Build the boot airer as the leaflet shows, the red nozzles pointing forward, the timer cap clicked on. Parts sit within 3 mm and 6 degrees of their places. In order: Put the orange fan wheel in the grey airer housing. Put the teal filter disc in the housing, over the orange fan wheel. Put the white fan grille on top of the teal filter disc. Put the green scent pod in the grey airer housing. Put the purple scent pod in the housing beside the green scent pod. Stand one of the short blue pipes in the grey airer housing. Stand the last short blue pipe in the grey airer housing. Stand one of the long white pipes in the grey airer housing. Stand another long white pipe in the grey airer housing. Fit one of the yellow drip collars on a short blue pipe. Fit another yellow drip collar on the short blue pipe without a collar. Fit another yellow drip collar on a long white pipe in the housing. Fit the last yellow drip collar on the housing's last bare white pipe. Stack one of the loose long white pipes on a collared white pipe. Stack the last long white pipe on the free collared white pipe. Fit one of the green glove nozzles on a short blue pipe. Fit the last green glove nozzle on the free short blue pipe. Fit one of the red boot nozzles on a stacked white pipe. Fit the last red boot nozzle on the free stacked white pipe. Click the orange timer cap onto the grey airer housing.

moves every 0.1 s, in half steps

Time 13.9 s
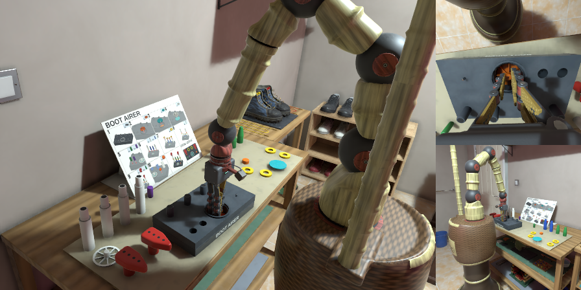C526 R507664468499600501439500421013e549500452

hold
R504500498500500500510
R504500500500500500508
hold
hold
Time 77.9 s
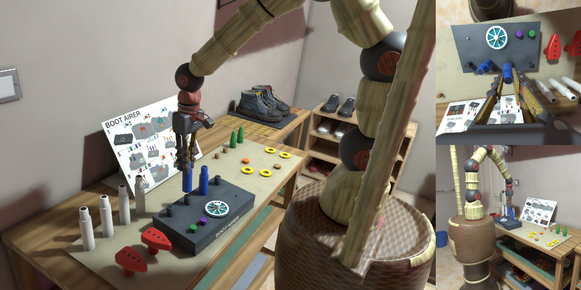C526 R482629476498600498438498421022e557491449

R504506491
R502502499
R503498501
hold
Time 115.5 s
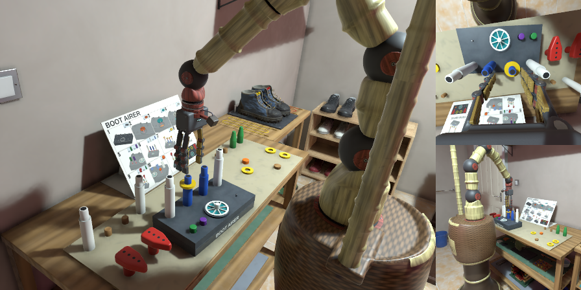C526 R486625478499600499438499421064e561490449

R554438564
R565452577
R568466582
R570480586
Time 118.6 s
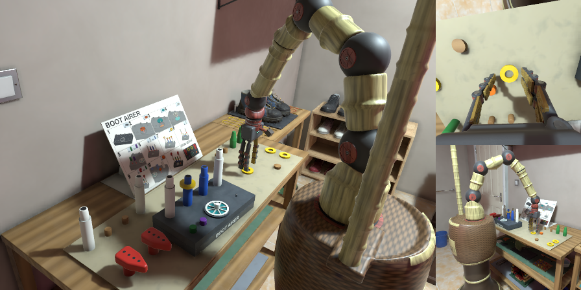C526 R541668554500600500438500421064e567514499

hold
hold
R496510497
R495524498
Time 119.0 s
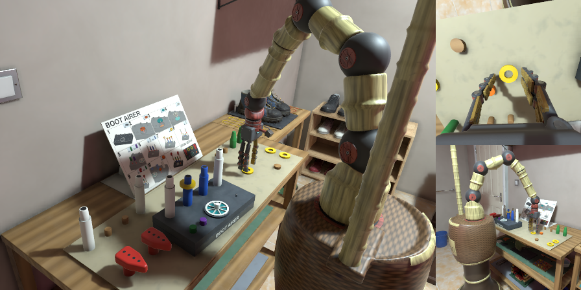C526 R540670554500600500438500421064e567514500

R496526497
R499516498
R502506495
hold
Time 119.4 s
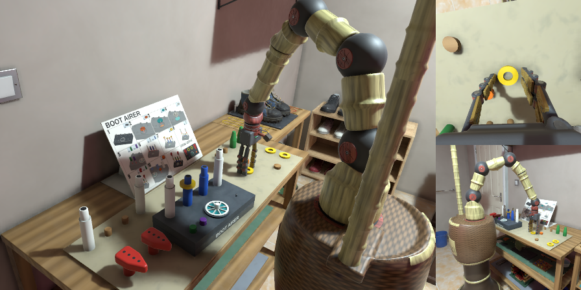C526 R540674554500600500438500421064e566517502

hold
hold
R499496498500500500476
hold
R502496499
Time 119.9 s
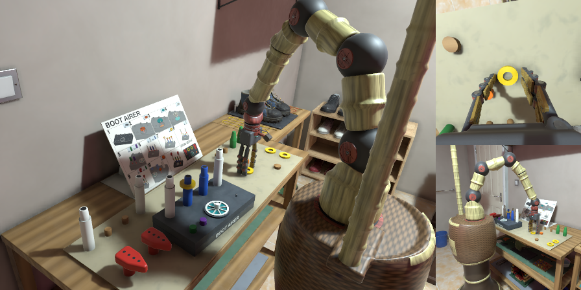C526 R540673554500600500438500421064e566517502

hold
R503498496
hold
hold
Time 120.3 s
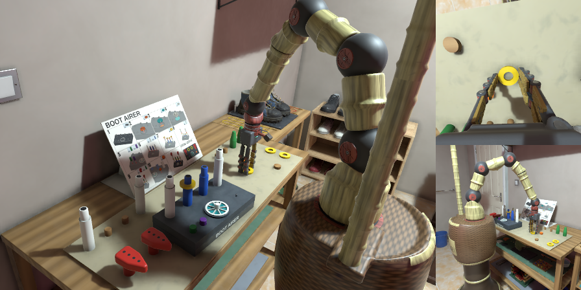C526 R540673554500600500438500421050e566517502

hold
R500496496
R497486495
R492474493
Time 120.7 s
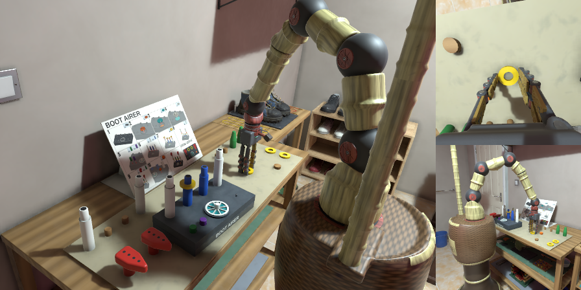C526 R540673554500600500438500421050e566517501

R474462484
R455456474
R438444467
R428434461
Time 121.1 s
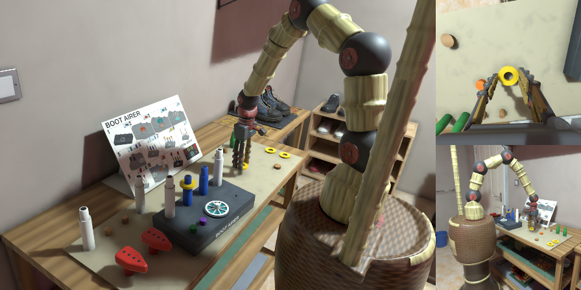C526 R532664549500600500438500421050e563512495

R424428458
R426424458
R430422457
R433420454
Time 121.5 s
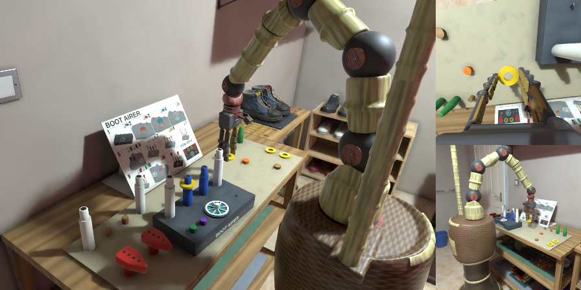C526 R516649541500600500438500421050e560504484

R434420451
R435420448
R439422444
R443422439
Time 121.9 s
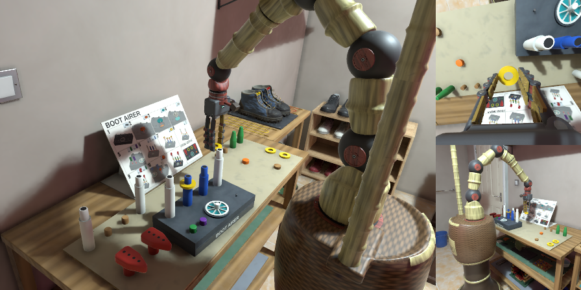C526 R502633530500600500438500421050e559497473

R450426431
R457430426
R464442415
R474456407
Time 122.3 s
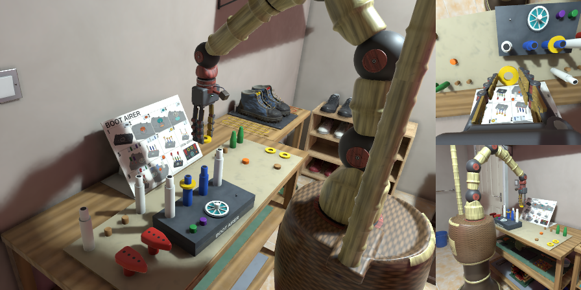C526 R492619514500600500438500421050e562491462

R491482405
R507508410
R519534425
R522550443
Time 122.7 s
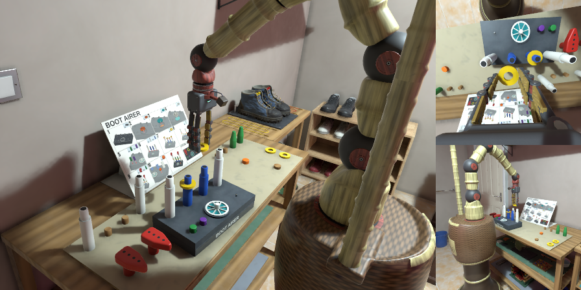C526 R491619497500600500438500421050e565488454

R520552465
R513542482
R509526491
R505512497
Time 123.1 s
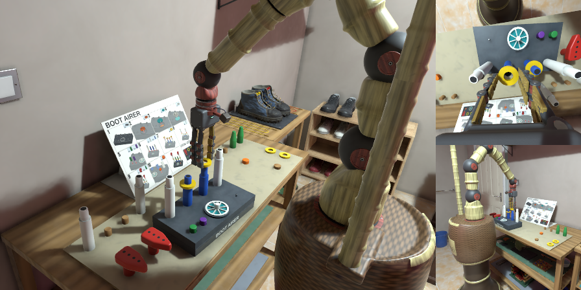C526 R495630490500600499438499421050e563490454

hold
R504500500
hold
hold
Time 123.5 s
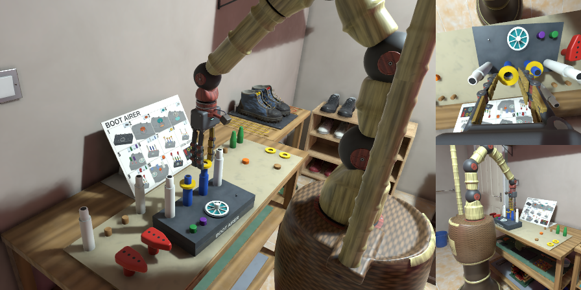C526 R495631490500600499438499421050e562491454

hold
R503496501
R504496503
hold
R504496503
hold
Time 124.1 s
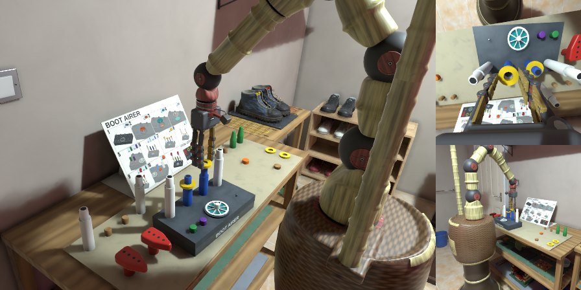C526 R495631490500600499438499421050e562491454

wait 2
R504500500
R504504500
R504508500
R504508498
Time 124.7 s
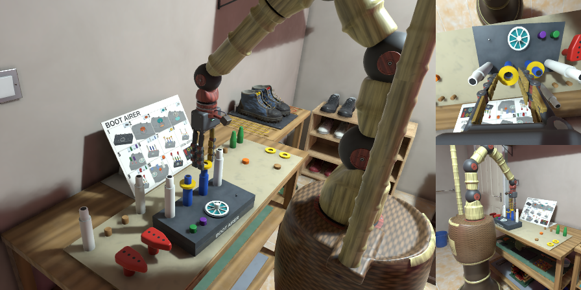C526 R495632490500600499438499421050e562491454

R504508498
R503508501
R503508501
R503508501
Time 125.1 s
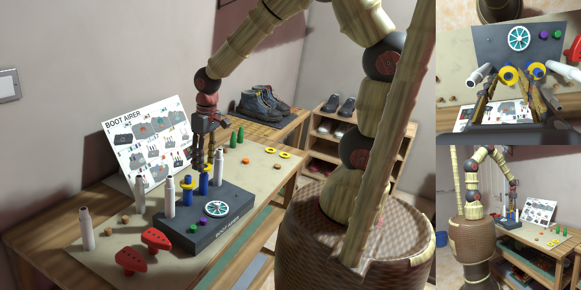C526 R495634490500600499438499421050e561492455

R503510501
R503510501
R503508501
R502508499
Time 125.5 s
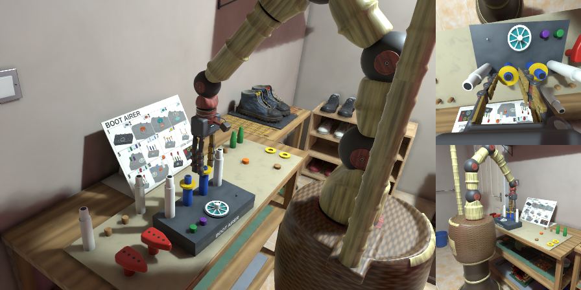C526 R495637490500600499438499421050e559493456

R504508498
R503508501
R503508501
R503508501
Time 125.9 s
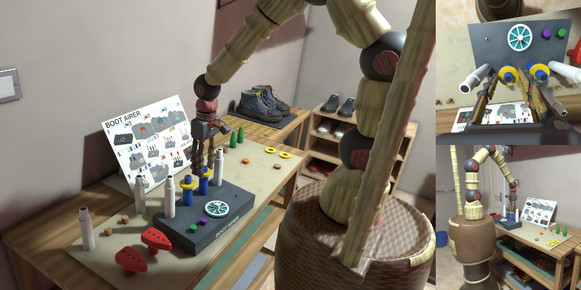C526 R495639490500600499438499421050e558494456

R503508501
R503506501
hold
hold
hold
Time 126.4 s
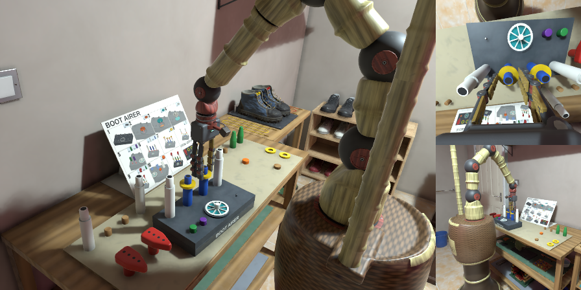C526 R495641490500600499438499421050e557495457

hold
hold
hold
hold
R503496501500500500514
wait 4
R504498498
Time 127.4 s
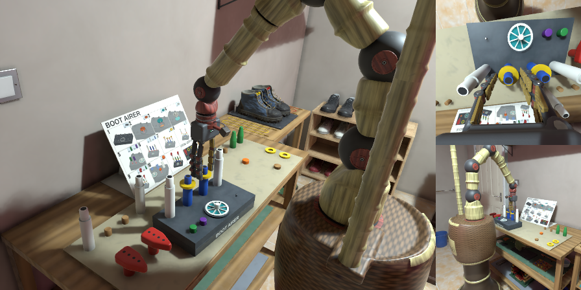C526 R495641490500600499438499421058e557495457

hold
hold
R503496501
R503486501
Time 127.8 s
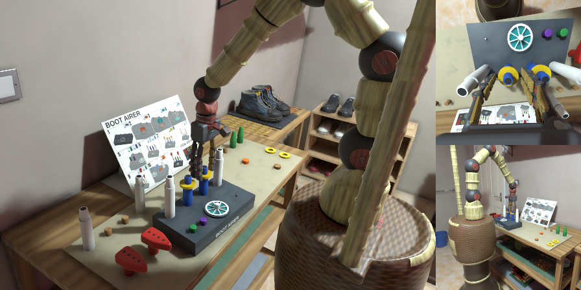C526 R495641490500600499438499421064e557495457

R503472501
R504450503
R505432504
R509412513
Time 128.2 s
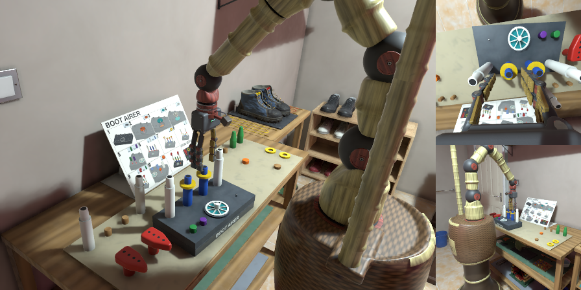C526 R495630491500600499438499421064e562491454

R517400527
R528406549500500500500
R540424567
R553452583
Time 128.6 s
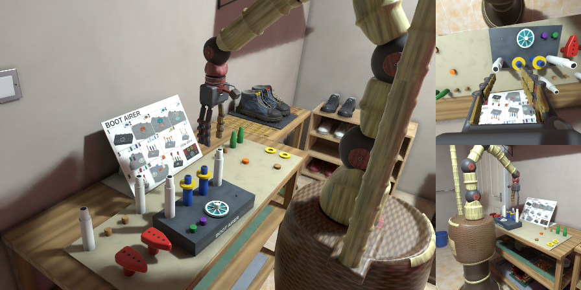C526 R502612501499600499438499421064e572485452

R559474596
R565496599
R567512598
R567524594
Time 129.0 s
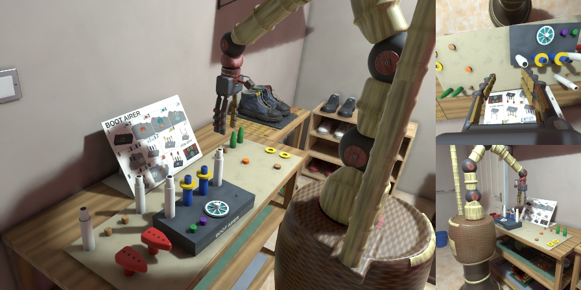C526 R514612522499600499438498421064e575486458

R567530594
R566536592
R565540590
R564546588
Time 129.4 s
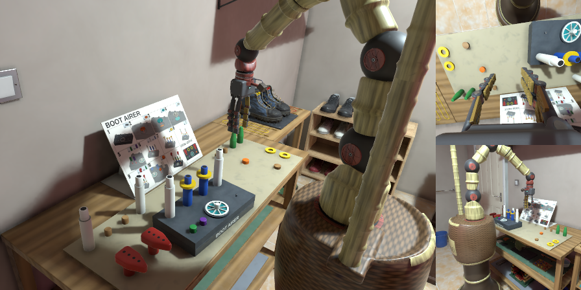C526 R527620541499600499438498421064e575489469

R564548588
R563550587
R564552584
R563554582
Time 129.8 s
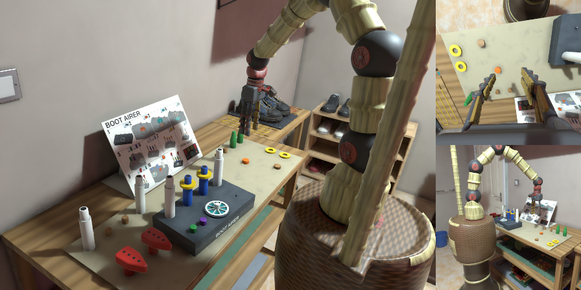C526 R540631559499600499438499421064e575496483

R562554580
R561556581
R561558581
R560560579
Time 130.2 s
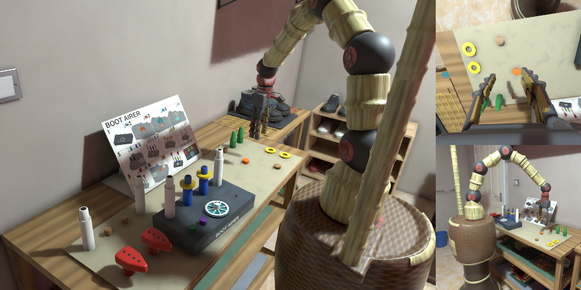C526 R553642577500600499438499421064e577506498

R560560579
R559562578
R559562578
R555562571
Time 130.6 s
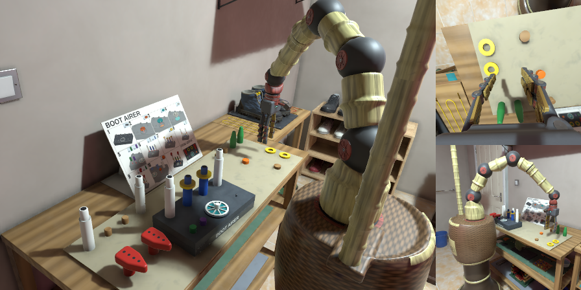C526 R565655593500600499438499421064e581518513

R549558563
R537552549
R525544534
R516532517
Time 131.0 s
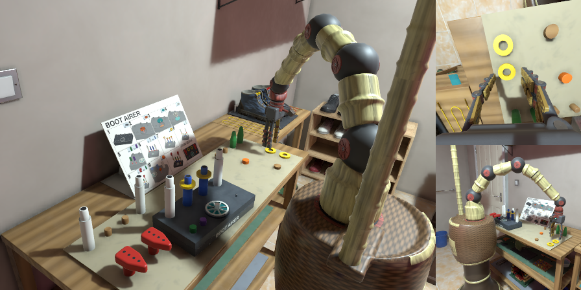C526 R572666603500600499438499421064e584529523

R507518505
R502506499503500501500
hold
hold
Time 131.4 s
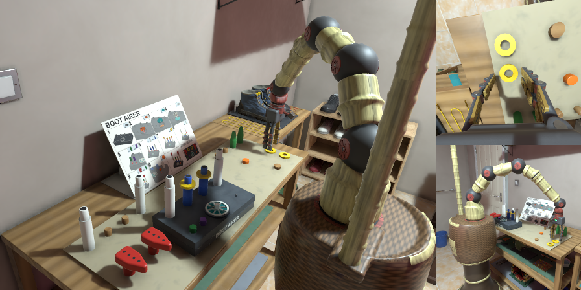C526 R572668604500600500438500421064e585531524

hold
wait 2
R497498495
hold
hold
